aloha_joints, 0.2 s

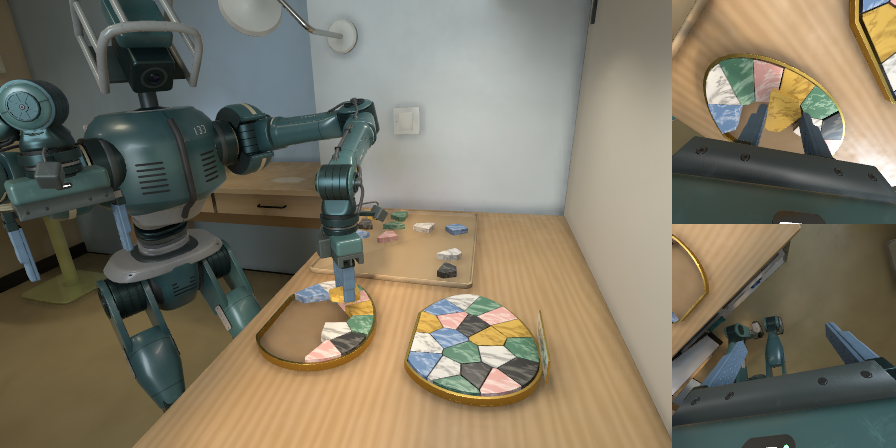R joints 114 66 -90 124 -69 102 -119, 341 -257 229, 0 0 -100, 0 -100 0, 110. L joints 99 27 -108 89 98 -76 121, 496 110 65, 0 0 -100, 87 -48 0, 45. Torso joints 331. Base. Camera 980 -355 444, -68 64 -35, 70 71 -7
[1.722, 0.467, -1.891, 1.550, 1.716, -1.328, 2.108, 0.41, 1.993, 1.145, -1.571, 2.173, -1.204, 1.784, -2.074, 1.00, 0.331, 0.000, 0.000, 0.000]

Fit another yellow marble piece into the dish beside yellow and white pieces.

[1.700, 0.388, -1.891, 1.499, 1.716, -1.315, 2.329, 0.38, 1.993, 1.146, -1.571, 2.173, -1.204, 1.784, -2.074, 1.00, 0.331, 0.000, 0.000, 0.000]
